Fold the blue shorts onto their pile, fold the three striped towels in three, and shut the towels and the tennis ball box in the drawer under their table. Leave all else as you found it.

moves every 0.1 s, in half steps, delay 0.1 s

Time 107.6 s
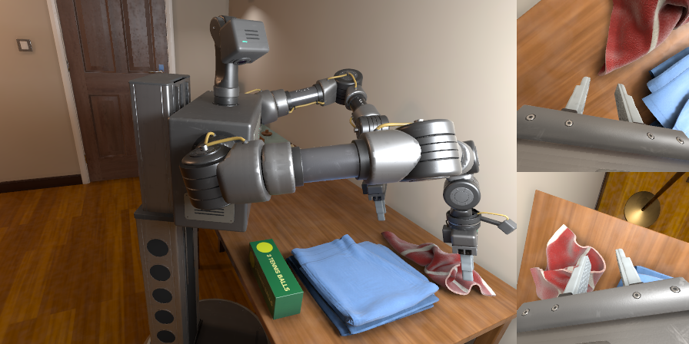C523 R636624397528594480442500418041e571539374 L608626463531594485456500410041e579533527

L493498454500510500500 B505500522
R501500496 L495500455500508500500 B505500521
L495500457498508500500 B505500521
R499500496500502500500 L495500459498510500500 B504500520
L495500459500510500500 B504500519
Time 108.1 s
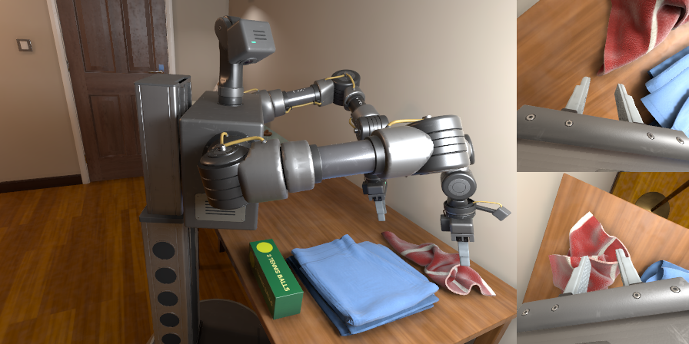C523 R643624412529594482449500414041e581538384 L608626463531594485456500410041e577534527

R499498496 L497498459500508500500e504492464 B504500518
R499500494 L496500461500508500500e503494466 B504500517
R499500492 L498500463500508500500 B504500516
R499500494500502500500 L496500465500506500500 B504500515
R499500496 L497498469500506500500 B503500514
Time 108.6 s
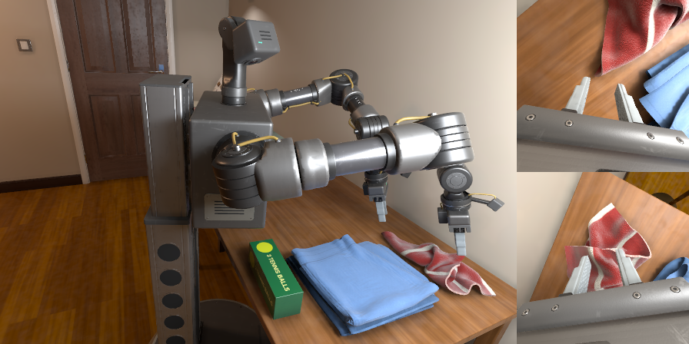C523 R646624421530594484454500411041e586538389 L608626461530594485455500411041e575533525

R499500496 L497500471500506500500 B503500513
R497498493 L497500471500506500500 B503500512
R499498494 L496500473500506500500 B502500510
R499500492500502500500 L498500475500506500500 B502500509
R499500492 L498498477 B502500508
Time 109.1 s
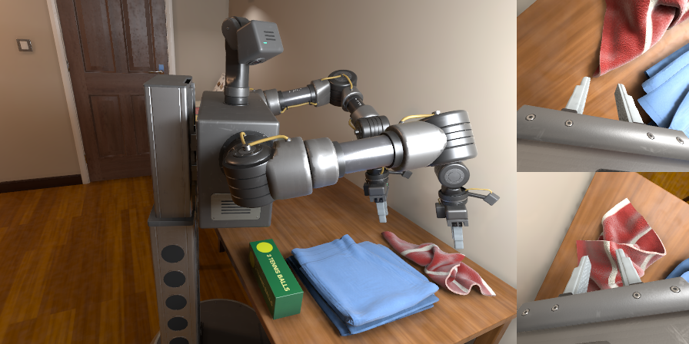C523 R649624428531594485458500409041e591538394 L608626460530594485454500411041e574534524

R499500494 L499498482500504500500 B501500507
R499500494 L501500484 B501500505
R499498494500502500500 L498500486498502500500 B501500504
R499498492 L498500488498502500500 B501500503
R499500492 L499500492500502500500
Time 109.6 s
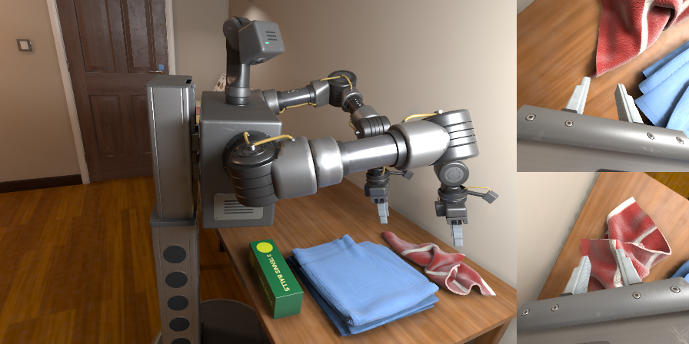C523 R649624430531594485458500409041e593538395 L608626459530594484454500411041e573534523

R499500494 L501500494
R499500494500502500500 L501498494500502498500
R499500494
hold
L500500500
